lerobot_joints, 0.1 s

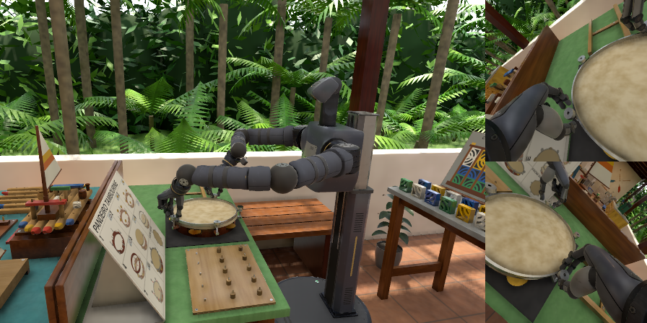R joints 83 33 -89 114 46 -74 71, 528 -35 67, 5 2 -100, 96 27 5, 15, tips 14 31 124, 24 61 125, 5 61 125, -10 40 58, -21 41 53. L joints 86 33 -90 57 113 -54 -41, 701 177 67, 3 -4 -100, -56 83 -5, 34, tips 15 -22 124, 24 -72 126, 7 -72 125, -10 -40 66, -21 -39 60. Torso joints 603. Base. Camera 652 1300 581, -17 -95 -26, -99 17 4
{"right_j1.pos": 82.6, "right_j2.pos": 32.5, "right_j3.pos": -88.8, "right_j4.pos": 114.2, "right_j5.pos": 45.6, "right_j6.pos": -74.4, "right_j7.pos": 71.1, "right_grip.pos": 16, "right_thumb_x.pos": 14.1, "right_thumb_y.pos": 31.3, "right_thumb_z.pos": 123.7, "right_index_x.pos": 24.2, "right_index_y.pos": 61.5, "right_index_z.pos": 124.6, "right_middle_x.pos": 5.0, "right_middle_y.pos": 61.0, "right_middle_z.pos": 125.0, "right_ring_x.pos": -10.0, "right_ring_y.pos": 40.1, "right_ring_z.pos": 57.8, "right_little_x.pos": -21.3, "right_little_y.pos": 40.6, "right_little_z.pos": 52.6, "left_j1.pos": 86.3, "left_j2.pos": 32.7, "left_j3.pos": -90.1, "left_j4.pos": 56.6, "left_j5.pos": 113.3, "left_j6.pos": -53.9, "left_j7.pos": -40.7, "left_grip.pos": 36, "left_thumb_x.pos": 15.3, "left_thumb_y.pos": -22.4, "left_thumb_z.pos": 124.2, "left_index_x.pos": 24.1, "left_index_y.pos": -71.7, "left_index_z.pos": 125.8, "left_middle_x.pos": 6.6, "left_middle_y.pos": -71.6, "left_middle_z.pos": 125.1, "left_ring_x.pos": -9.8, "left_ring_y.pos": -40.1, "left_ring_z.pos": 66.3, "left_little_x.pos": -21.3, "left_little_y.pos": -39.3, "left_little_z.pos": 59.7, "t1.pos": 603.0, "forward.pos": 0.0, "left.pos": 0.0, "turn_left.pos": 0.0}

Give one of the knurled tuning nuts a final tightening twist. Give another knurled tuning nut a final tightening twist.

{"right_j1.pos": 82.8, "right_j2.pos": 32.5, "right_j3.pos": -88.6, "right_j4.pos": 114.3, "right_j5.pos": 45.8, "right_j6.pos": -75.3, "right_j7.pos": 71.8, "right_grip.pos": 0, "right_thumb_x.pos": 17.9, "right_thumb_y.pos": 57.8, "right_thumb_z.pos": 113.2, "right_index_x.pos": 21.7, "right_index_y.pos": 48.3, "right_index_z.pos": 119.8, "right_middle_x.pos": 5.1, "right_middle_y.pos": 46.8, "right_middle_z.pos": 118.4, "right_ring_x.pos": -9.6, "right_ring_y.pos": 41.2, "right_ring_z.pos": 56.7, "right_little_x.pos": -21.3, "right_little_y.pos": 41.6, "right_little_z.pos": 51.3, "left_j1.pos": 92.5, "left_j2.pos": 35.7, "left_j3.pos": -101.4, "left_j4.pos": 67.4, "left_j5.pos": 103.6, "left_j6.pos": -42.4, "left_j7.pos": -12.1, "left_grip.pos": 36, "left_thumb_x.pos": 15.3, "left_thumb_y.pos": -21.8, "left_thumb_z.pos": 124.3, "left_index_x.pos": 24.2, "left_index_y.pos": -71.6, "left_index_z.pos": 125.8, "left_middle_x.pos": 6.6, "left_middle_y.pos": -71.5, "left_middle_z.pos": 125.1, "left_ring_x.pos": -9.9, "left_ring_y.pos": -39.9, "left_ring_z.pos": 66.1, "left_little_x.pos": -20.7, "left_little_y.pos": -39.0, "left_little_z.pos": 59.1, "t1.pos": 600.2, "forward.pos": 0.0, "left.pos": 0.0, "turn_left.pos": 0.0}
